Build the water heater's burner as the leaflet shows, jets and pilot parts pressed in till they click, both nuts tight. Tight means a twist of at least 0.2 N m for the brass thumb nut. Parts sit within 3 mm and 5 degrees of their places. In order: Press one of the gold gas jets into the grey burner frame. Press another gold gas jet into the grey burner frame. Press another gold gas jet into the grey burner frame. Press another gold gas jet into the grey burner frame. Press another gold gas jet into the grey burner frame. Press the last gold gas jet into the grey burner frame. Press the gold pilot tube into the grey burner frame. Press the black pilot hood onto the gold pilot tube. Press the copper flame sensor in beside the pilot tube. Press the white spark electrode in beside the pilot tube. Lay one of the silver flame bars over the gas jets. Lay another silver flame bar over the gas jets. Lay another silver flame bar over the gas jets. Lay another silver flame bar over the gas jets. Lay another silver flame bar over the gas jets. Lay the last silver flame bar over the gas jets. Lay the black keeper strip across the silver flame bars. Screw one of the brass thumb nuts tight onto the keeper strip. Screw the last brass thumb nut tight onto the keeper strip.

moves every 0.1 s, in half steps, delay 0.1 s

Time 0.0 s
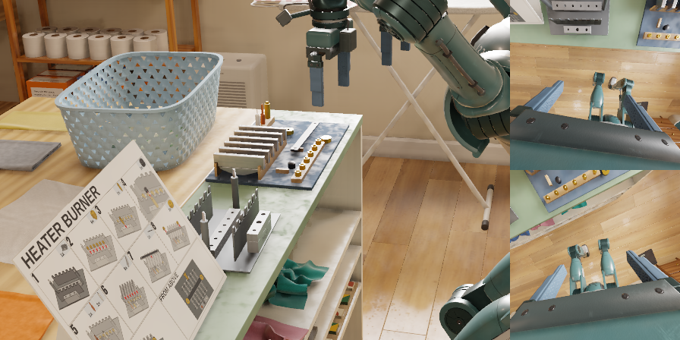C523 R570630694501600500547499588110e617586750 L528624623500600501546499589110e551568551

hold
R500494500 L500494500
R500480500e500482500 L500480500e500482500
R500464500e500464500 L500464500e500464500
R500452500e500454500 L500452500e500454500
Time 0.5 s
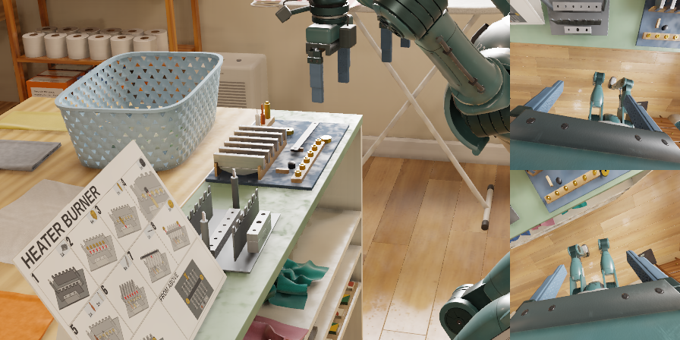C523 R570628694501600500547499588110e617585750 L528622623500600501546499589110e551567551

R500448500e499454498 L500448500e503454501
R500452500e499456498 L500452500e503456501
R500464500e500460500 L500464500e500460500
R500480500e499468503 L500480500e496468499
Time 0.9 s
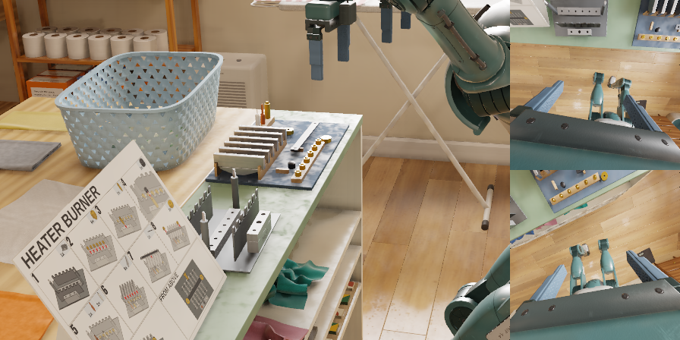C523 R570617694501600500547499588110e617576750 L528611623500600501546499589110e552557551

hold
hold
hold
hold
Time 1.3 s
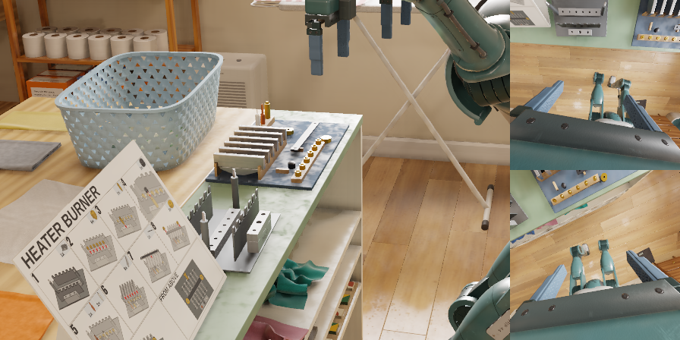C523 R570615694501600500547499588110e617572750 L528610623500600501546499589110e551553551

hold
B501502502
B504506506
B509512512
B513518517
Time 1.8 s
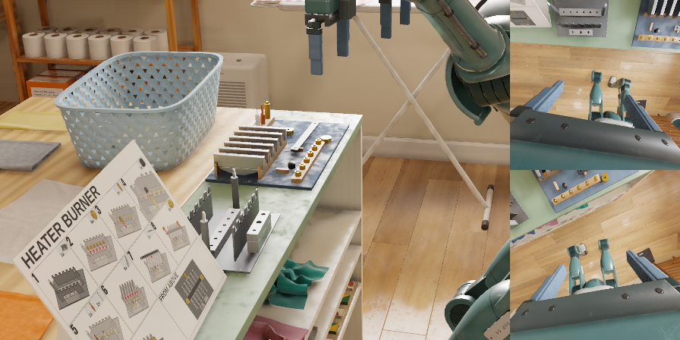C523 R569615693501600500546500589110e615572749 L528609623500600501546499589110e551553550

R497500499 B517524523
B520530527
B523533531
B524536534
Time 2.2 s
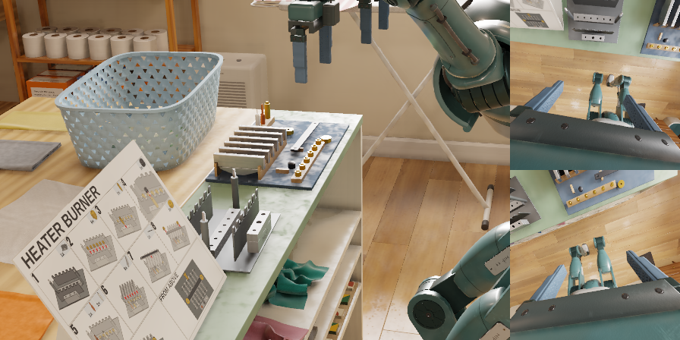C523 R557615685501600500541500591110e598572743 L520609613500600501541499591110e546553540

B525537536
B525538536
B525537535
B524536533
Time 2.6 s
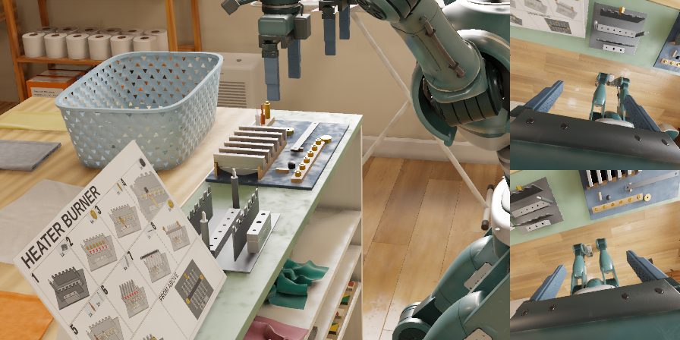C523 R536615668501600500532499595110e570572730 L506609592500600501531499595110e540553522

B522533531
B520529528
B517523523
B513518517
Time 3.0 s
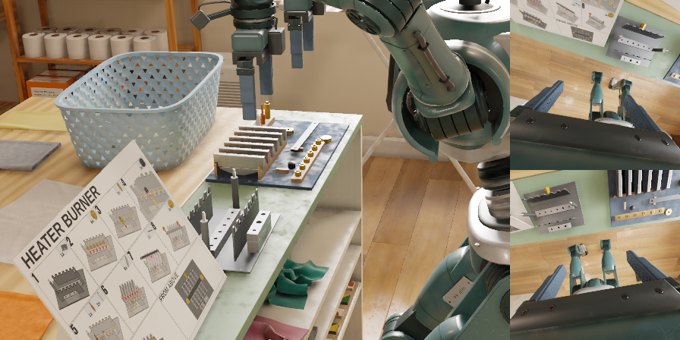C523 R518615650501600500523499597110e547572715 L495610572500600501522499597110e535553506

B509512512
B504506506
hold
hold
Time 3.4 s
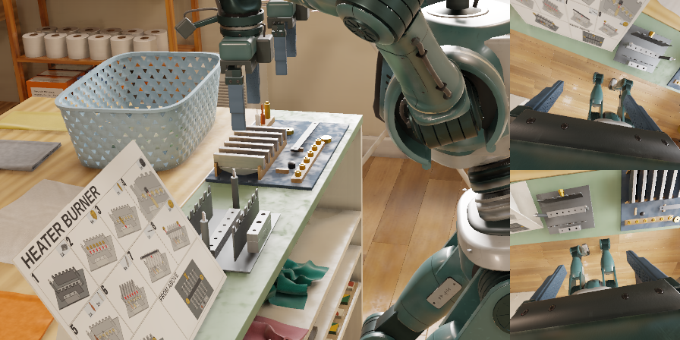C523 R509615641501600501518499598110e538572709 L490610561500600501518499598110e534553499

hold
hold
L491506486503502508500
L484512472503502516500
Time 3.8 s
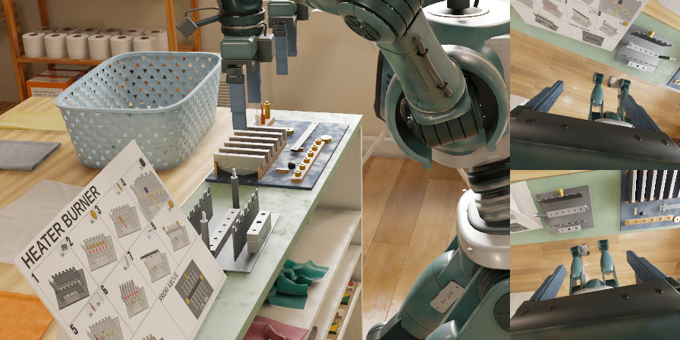C523 R510615641501600500518499598110e538572709 L490609562500600501518499598110e534553500

L475518454504502524500
L467522444506504530500
L463524437507506532500
L460524436508506533500
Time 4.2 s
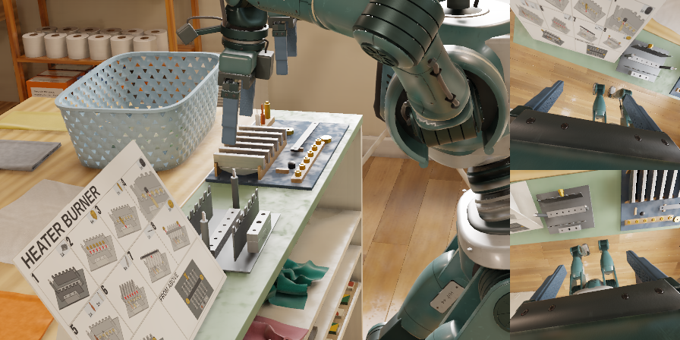C523 R510615641501600500518500598110e538572709 L485613553485599504520499598110e539561490

L462522439506504534500
L466520444505504532500
L474516456505502526500
L481512469504502518500
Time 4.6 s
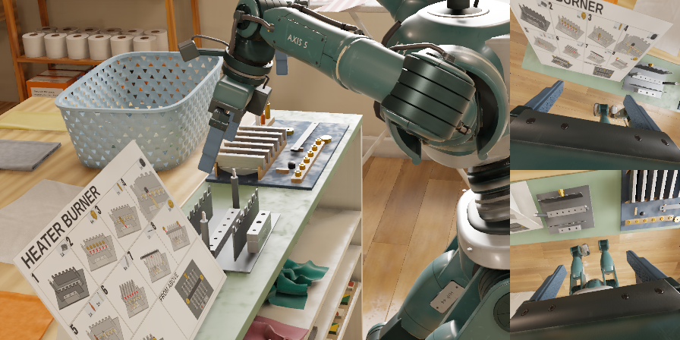C523 R510615641501600500518500598110e538572709 L478617540462592510523499597110e545580477

L490506482501500510500
hold
L500500500498500501500
hold
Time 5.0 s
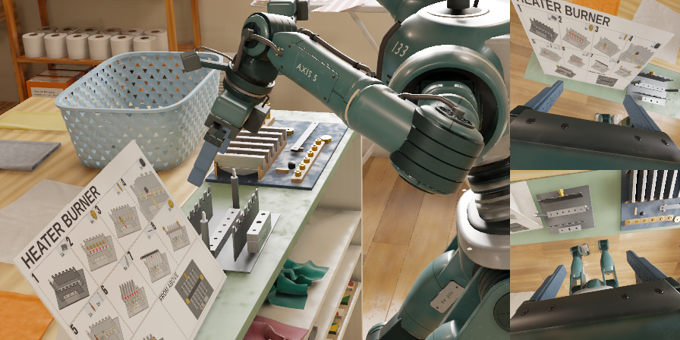C523 R510615641501600500518500598110e538572709 L475619535454588512524499597110e546591473

hold
R501500497
R504502494495502498500
R508502487490506495500
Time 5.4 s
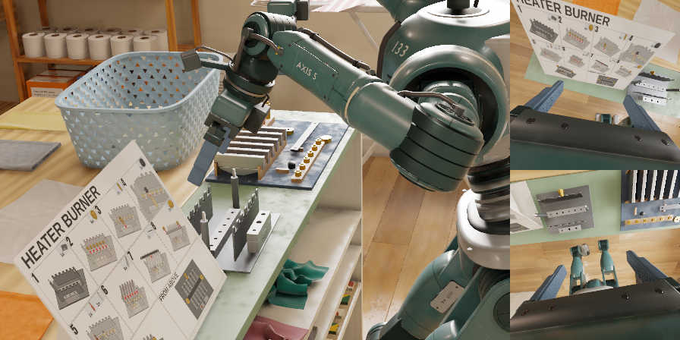C523 R510615641501600500519499598110e538572709 L475619536454588511524500597110e546590473

R510504480485510493500e505502507
R515504471480514492500e510500509
R520502466476518487500e508504510
R523498458471524483500e508508512
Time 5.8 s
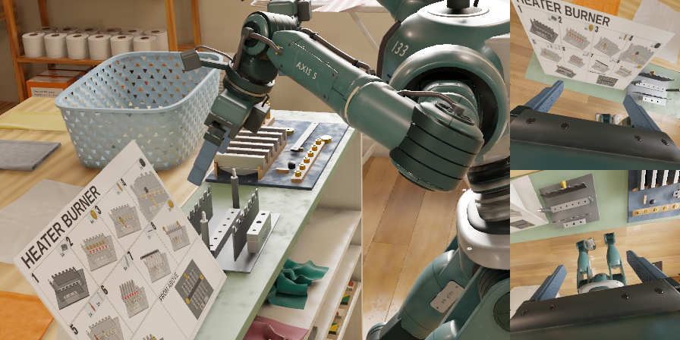C523 R512616637505599490525508596110e539572710 L475619535454588511524500597110e546590473

R523494452466528480500e512508515
R525488445462532475500e512510517
R526480442460536472500e512512517
R523470439458542464500e513514519
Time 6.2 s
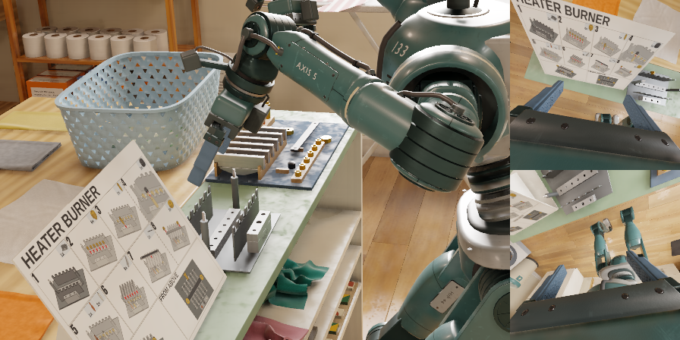C523 R516615629513594469542523588110e541574713 L475619536455588511524500597110e546590473

R516458437454546459500e516514520
R508448440452552453500e518514521
R499438443449556446500e519518523
R487428452449560439500e521518524
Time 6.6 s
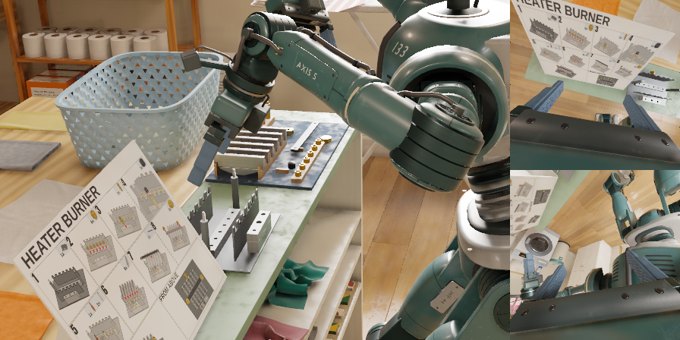C523 R521607614520571433578529555110e544576717 L475619536455588511524500597110e546590473

R470422462447562434500e523518524
R452420477446564426500e523520524
R432420494444566420500e522522522
R414428515444568418500e528522524
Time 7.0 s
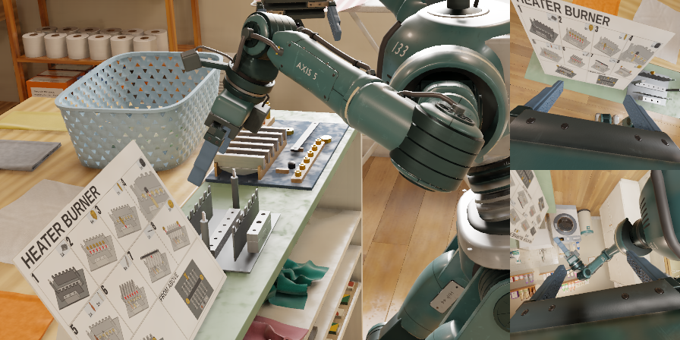C523 R515591606508533406600497508110e548580721 L475619535454588511524500597110e546590473

R395438539443570416500e529522524
R382452563442570412500e529520522
R374472587440572415500
R370492612439574416500
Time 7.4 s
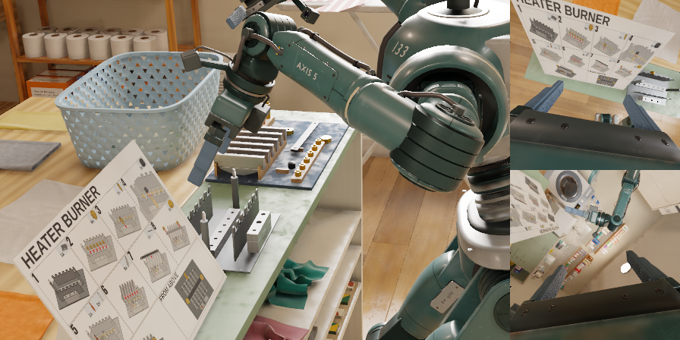C523 R497579611475503403579444477110e554584726 L475619536455588511524500597110e546590473

R375514637437576418500
R386534657439578422500
R404554672442580425500e531516515
R426570681443582429500
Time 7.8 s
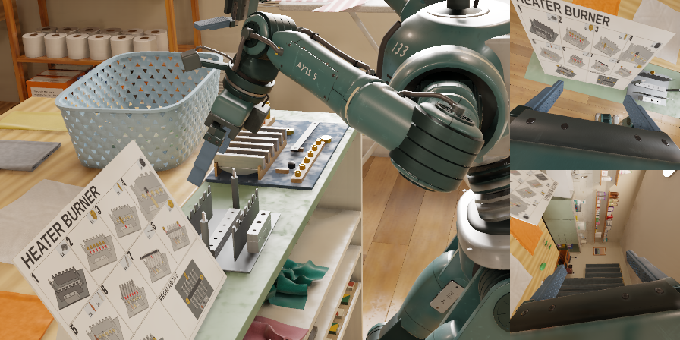C523 R471579635427496432518403486110e561587730 L475619536455588511524500597110e546590473

R454586682446580432500
R481596676448578436500
R510602666451576439500
R534604651455574439500
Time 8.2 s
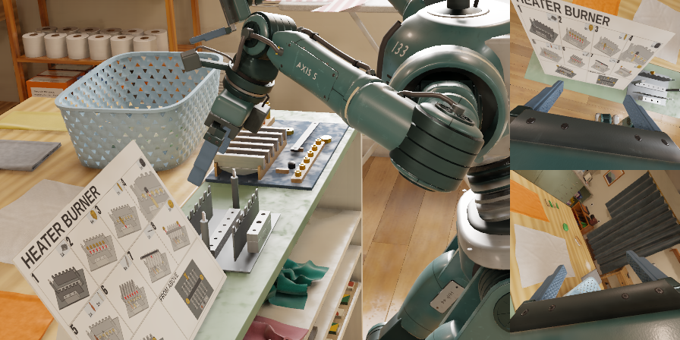C523 R458598676405528484468412536110e567591733 L475619536455588511524500597110e546590473

R555600633458572441500
R573596616460568442500
R584586600464564445500
R589574583467558448500
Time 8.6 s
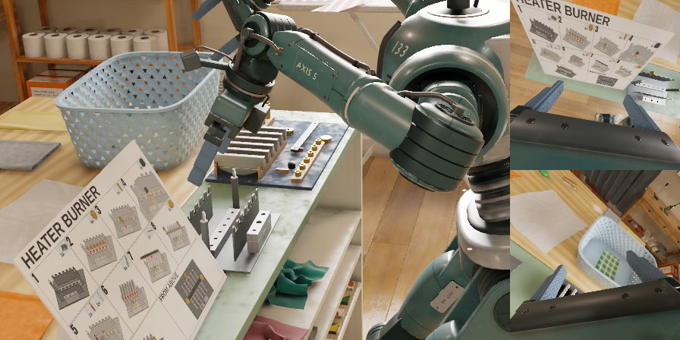C523 R469619705426565515467445577110e573595735 L475619536455588511524500597110e546590473

R592562567470554451500
R589548555471548455500
R584536547473542459500
R577526539474538462500
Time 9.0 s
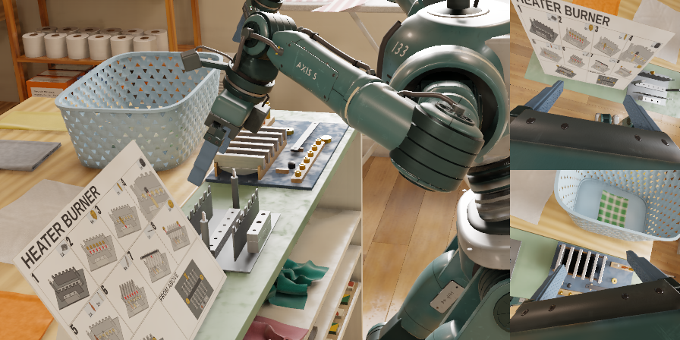C523 R488632719461590519487474596110e577597736 L475619536455588511524500597110e546590473

R568516531478532467500
R559508524479526471500
R551504518481520477500
R541502513484516480500
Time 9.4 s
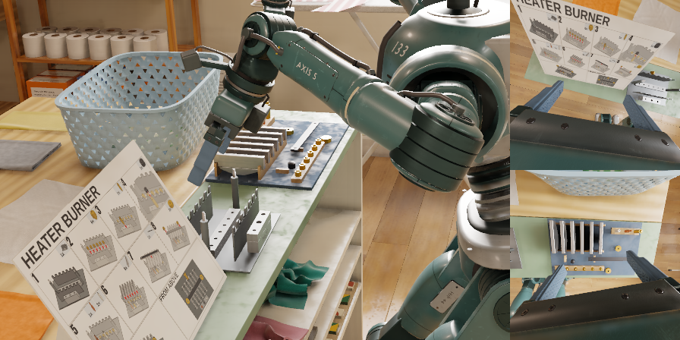C523 R501636725485598511505490599110e581599736 L475619536455588511524500597110e546590473

R531500510488512485500
R519498506492508490500
R510500503496506495500
R503500501499502498500
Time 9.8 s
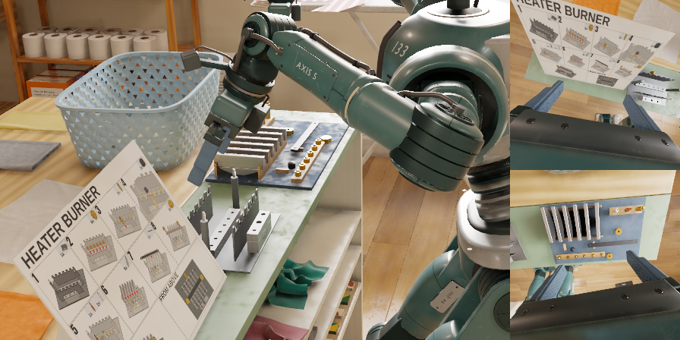C523 R510636728499600500515500599110e582600736 L475619536455588511524500597110e546590473

hold
hold
R502490487500500500460
R503484471500496500460
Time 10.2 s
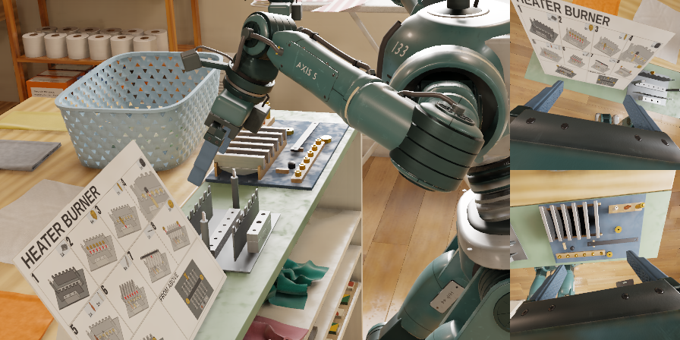C523 R510636728500600500516500599109e582600736 L475619536455588511524500597110e546590473

R505504454500484500460
R507534440500474500460
R507556436500466500460
R507564436500464500460
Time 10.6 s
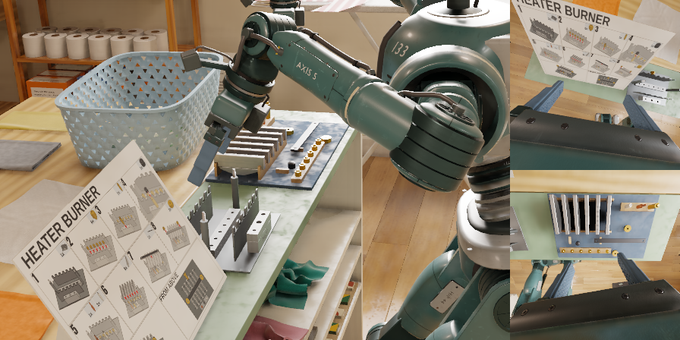C523 R511638719500600500506500600078e582600736 L475619535455588511524500597110e546590473

R508566438499464498460
R506566439499464498463
R506566439500464500500e485502499
R506568439498464501500e480502498
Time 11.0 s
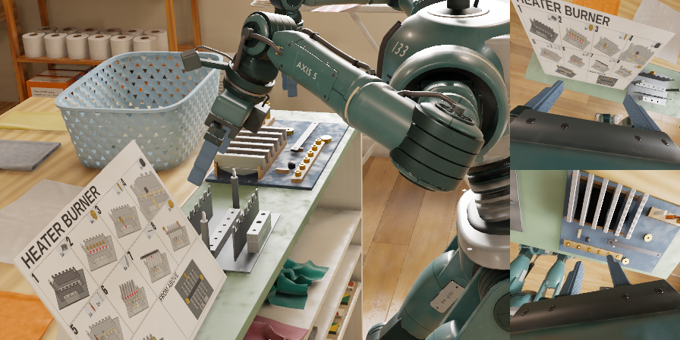C523 R513653705501600500477500597038e580602736 L475619536455588511524500597110e546590473

R507566440498464501500e476504498
R508568440500462500500e469504496
R507570442500462500500
R506572445498464501500
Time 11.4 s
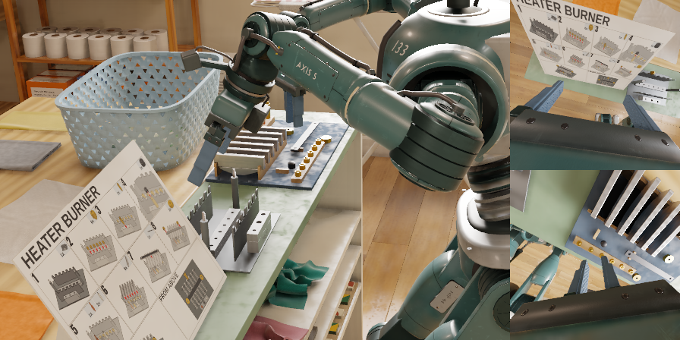C523 R514665694501600500455500590023e575602736 L475619536455588511524500597110e546590473

R505574454498466501500
R504572463500468500500
R502562476500480500500
R500548489
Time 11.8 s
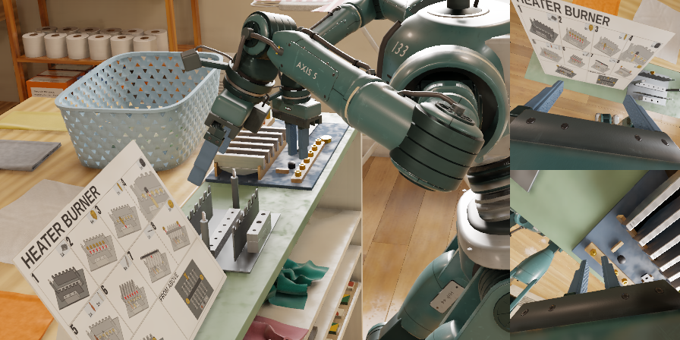C523 R516682683501600500433501574023e567605734 L475619536455588511524500597110e546590473

R501526497
hold
R500500500
hold
R498502501
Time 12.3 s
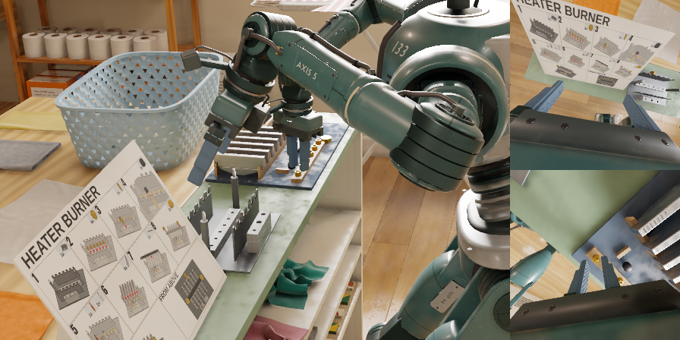C523 R516687682501600500432501574023e564607734 L475619536455588511524500597110e546590473

R498508501
R497516503
R499520503
R500518500e490500497
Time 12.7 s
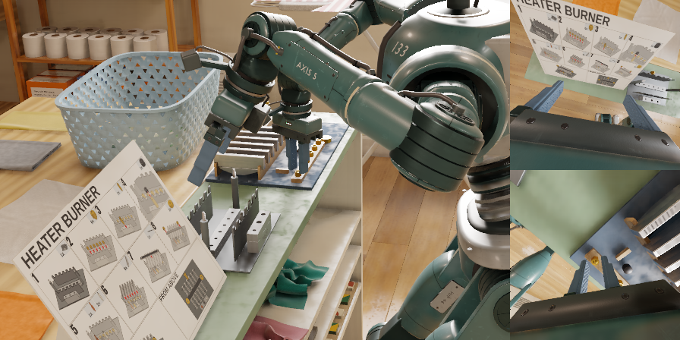C523 R515688683501600500432501574023e564608734 L475619536455588511524500597110e546590473

hold
R498502501500500500500
hold
hold
R500500500500500500476
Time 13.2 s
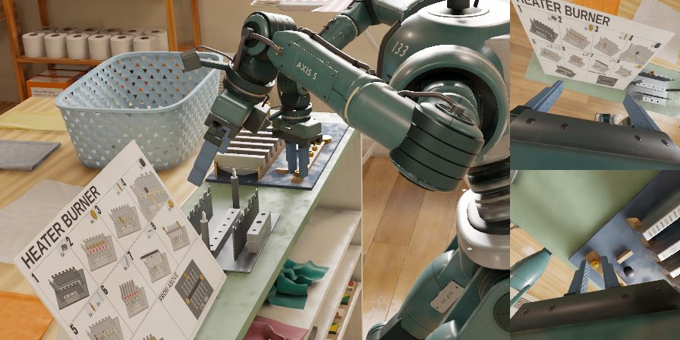C523 R515691683501600500432501574023e563608733 L475619535455588511524500597110e546590473

hold
hold
hold
R500496500
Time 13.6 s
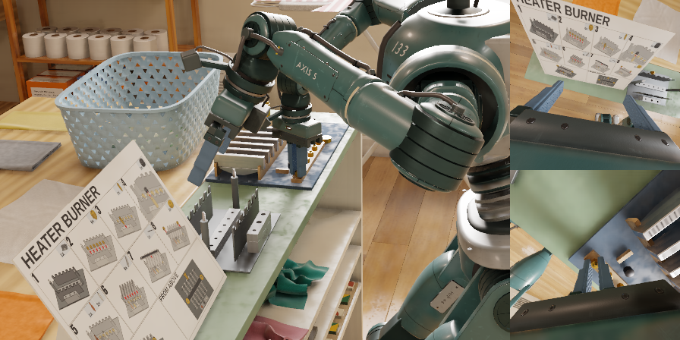C523 R515691683501600499432501574012e563608733 L475619536455588511524500597110e546590473

R500480500
R498460494
R486446471
R472442444500498500500
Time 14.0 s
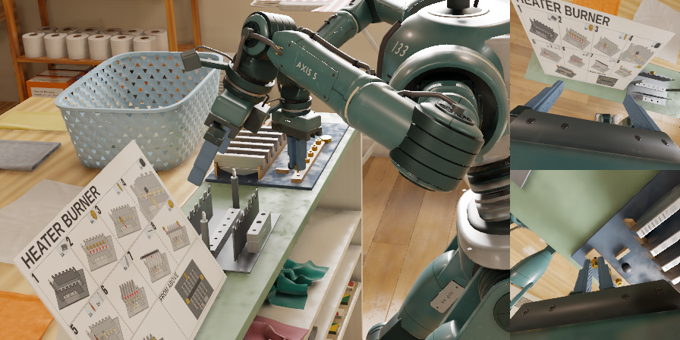C523 R515685682501600499432501574012e564607734 L475619536454588511524500597110e546590473

R458450422
R451464409e403480454
R449476403e399480442
R448482402498498501500e405484436
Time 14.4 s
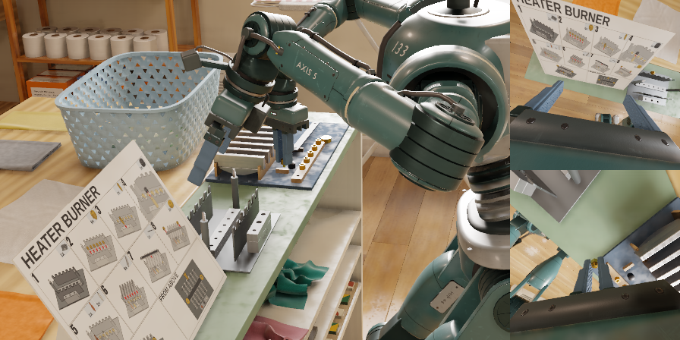C523 R508677668501600500432501573012e549603727 L475619536454588511524500597110e546590473

R450484399
R448484402
R448484402500498500500
R448484402 L500500500
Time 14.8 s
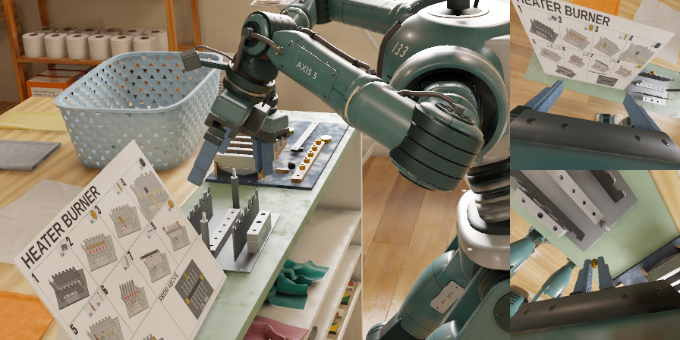C523 R495673646501600500431501572012e530601713 L475619536455588511524500597110e546590473

R450484401498498501500e439496411
R449486403e450492412
R449488403
R449494403
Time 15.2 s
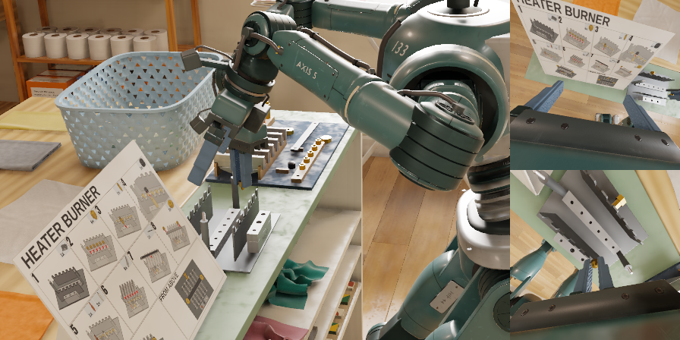C523 R484670626501600500430501572012e516600694 L475619536455588511524500597110e546590473

R450508405501498502500
R454528410
R462556429
R472574450498498501500e490542436
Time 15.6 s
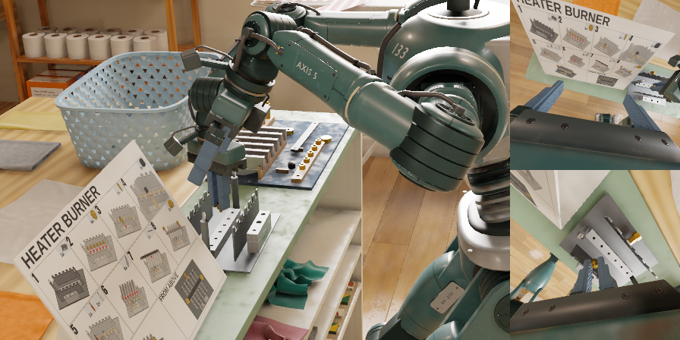C523 R474673606501600501430500571012e509604673 L475619535455588511524500597110e546590473

R485572476
R493556492
R498530501
R499512503501500502500
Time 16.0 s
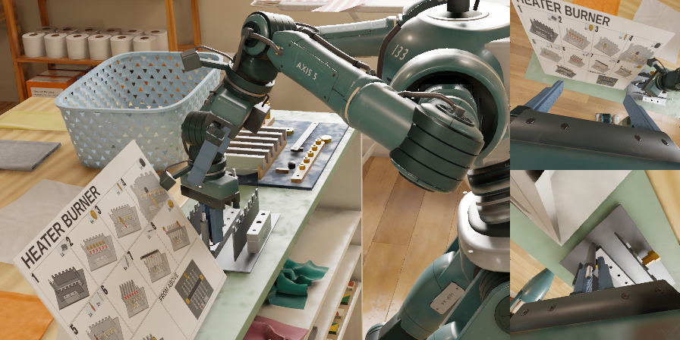C523 R472686601501600500429501570012e508611663 L475619536455588511524500597110e546591473

hold
hold
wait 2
R500482500
R500460500
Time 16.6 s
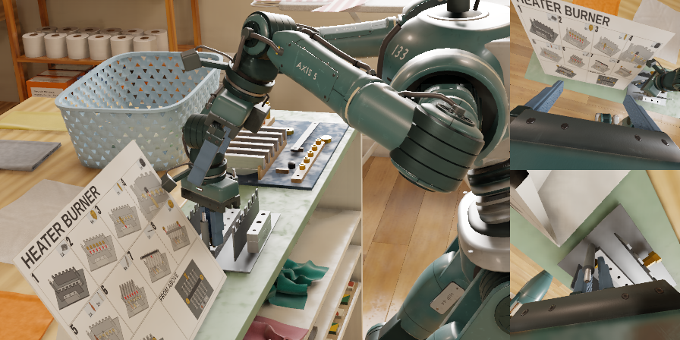C523 R471687601501600500429500570012e508612663 L475619536455588511524500597110e546591473

R500436500
R499430503
R495450510
R495488517
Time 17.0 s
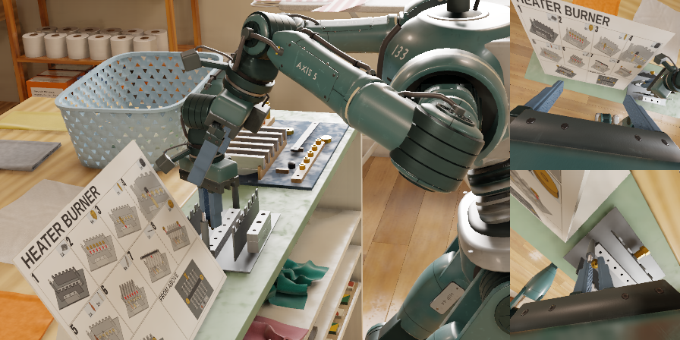C523 R471675602500600500429500570012e508607665 L475619536454588511524500597110e546591473

R495534515
R496562508e499528496
R498564501e499530490
R499544498e499520492
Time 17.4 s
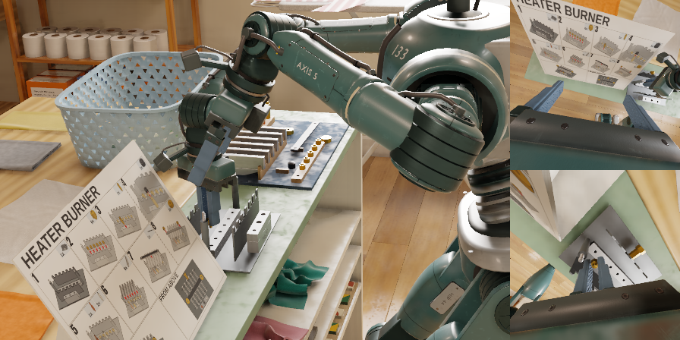C523 R470680604501600500429500570012e508609666 L475619536455588511524500597110e546591473

R500522500
hold
hold
hold
